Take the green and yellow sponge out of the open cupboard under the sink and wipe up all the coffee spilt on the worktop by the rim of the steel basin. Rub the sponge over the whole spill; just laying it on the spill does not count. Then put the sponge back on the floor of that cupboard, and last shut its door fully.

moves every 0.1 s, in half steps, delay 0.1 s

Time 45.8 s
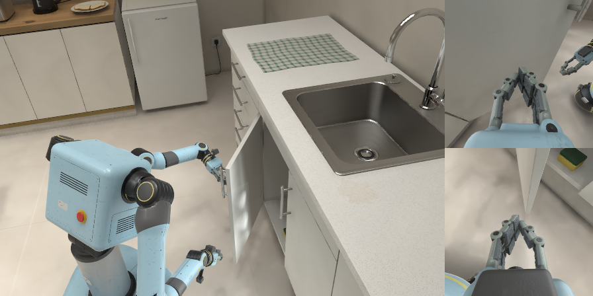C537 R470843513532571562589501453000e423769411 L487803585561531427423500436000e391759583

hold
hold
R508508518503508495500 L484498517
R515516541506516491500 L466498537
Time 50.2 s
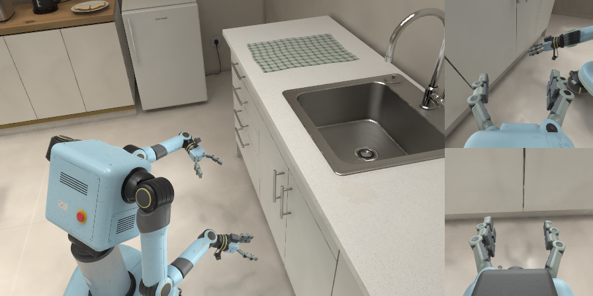C537 R508842519583553515518501402104e419793445 L465802609561531427423500436104e379763594

hold
hold
hold
R498500501
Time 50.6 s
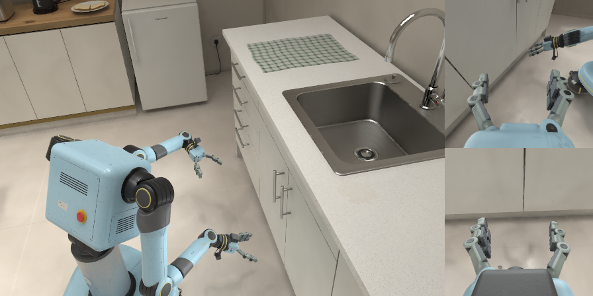C537 R508842519583553515518501402104e419793445 L465802609561531427423500436104e379763594

hold
hold
hold
hold
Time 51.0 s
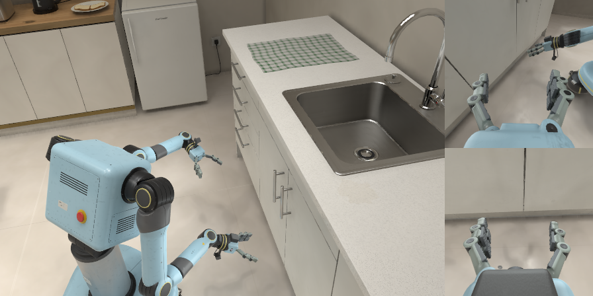C537 R508842519583553515518501402104e418793445 L465802609561531427423500436104e379763594

hold
hold
hold
hold
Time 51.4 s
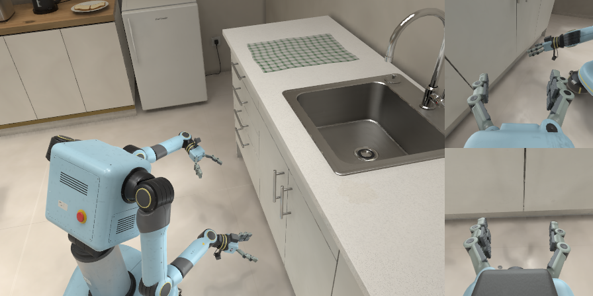C537 R508842519583553515518501402104e419793445 L465802609561531427423500436104e379763594

hold
hold
hold
hold
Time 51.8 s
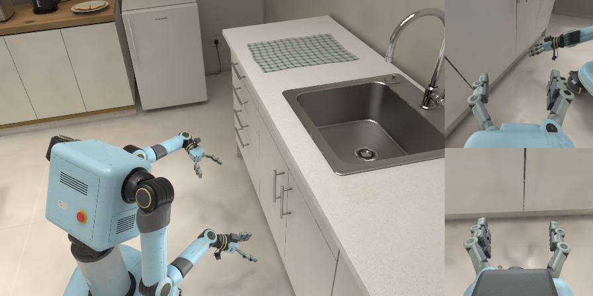C537 R508842519583553515518501402104e419793445 L465802609561531427423500436104e379763594

hold
hold
hold
hold
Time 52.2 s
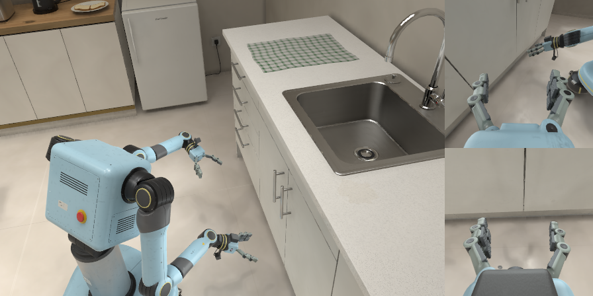C537 R508842519583553515518501402104e419793445 L465802609561531427423500436104e379763594

done
